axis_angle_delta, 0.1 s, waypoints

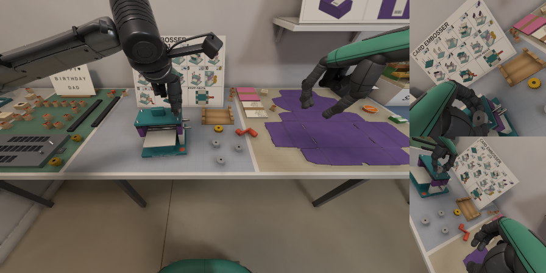R 431 -229 233, 0 0 -100, 88 48 0, 24, tips 15 27 125, 23 66 126, 6 67 126, -10 41 66, -21 39 59. L 527 81 164, 0 0 -100, -100 -9 0, 18, tips 16 -29 124, 24 -61 125, 6 -63 125, -10 -43 56, -22 -42 51. Base. Head 0 32. Camera 198 -1 389, 69 0 -72, 0 -100 0

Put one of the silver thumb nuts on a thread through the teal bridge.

right position: 0.0 0.1 0.0; rotation: 0.78 -0.25 -0.58 0.4; gripper: 2.4; thumb: 0.0 -0.1 0.0; index: 0.0 0.0 0.0; ring: 0.0 0.0 0.0; little: 0.0 0.0 -0.1
left position: 0.0 -0.2 -0.1; rotation: -0.49 0.12 0.87 0.4; gripper: 0.4; thumb: 0.0 -1.7 -0.5; index: -0.1 0.6 -0.2; middle: -0.1 1.0 -0.5; ring: 0.0 0.0 0.0; little: 0.0 0.0 0.0
base: 0.0 0.0 0.0
head: 0.1 0.0
